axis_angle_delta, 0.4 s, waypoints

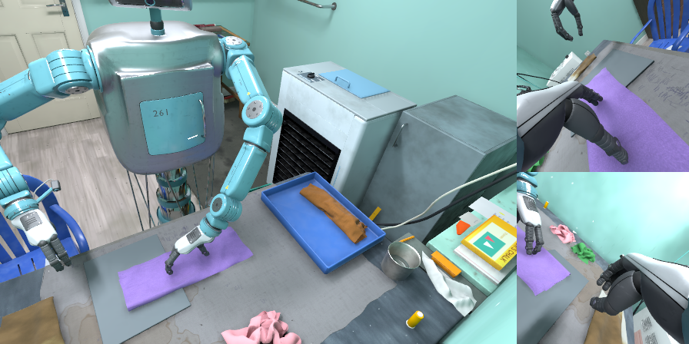R 365 -388 144, 32 14 -94, 93 16 34, 25, tips 15 27 124, 21 67 125, 4 67 125. L 436 -99 24, 0 -5 -100, 0 100 -5, 96, tips 15 12 123, 21 -106 124, 4 -106 126. Base. Camera 945 -253 814, -62 46 -64, 53 84 9

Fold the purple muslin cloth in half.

right position: 0.0 0.0 0.0; gripper: 2.6; thumb: 0.0 0.0 0.0; index: 0.0 0.0 0.0; middle: 0.0 0.0 0.0
left position: 0.0 0.0 -0.9; thumb: 0.0 0.0 0.1; index: 0.0 0.1 0.1; middle: 0.0 0.0 0.0
